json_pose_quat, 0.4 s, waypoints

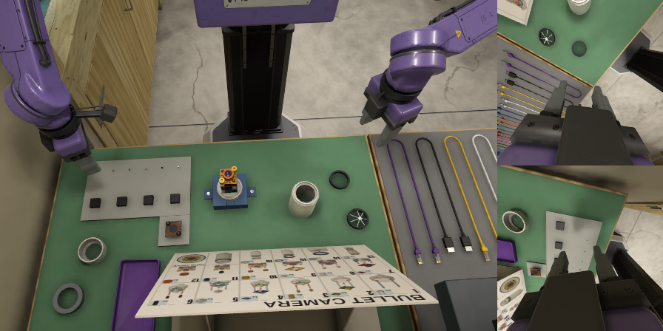R 440 -406 121, 0 0 -100, -93 -36 0, 50. L 440 200 173, 0 0 -100, -93 -36 0, 50. Base. Camera 833 -86 796, -46 3 -89, 6 100 0
{"right": {"position": [0.440, -0.406, 0.121], "rotation": [0.001, -0.825, 0.565, 0.000], "gripper": 0.050}, "left": {"position": [0.440, 0.200, 0.173], "rotation": [0.001, -0.824, 0.566, -0.002], "gripper": 0.050}, "base": [0.000, 0.000, 0.000]}

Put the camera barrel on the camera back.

{"right": {"position": [0.440, -0.405, 0.121]}, "left": {"position": [0.440, 0.201, 0.173], "rotation": [0.000, -0.824, 0.566, 0.001]}, "base": [0.056, 0.000, 0.001]}
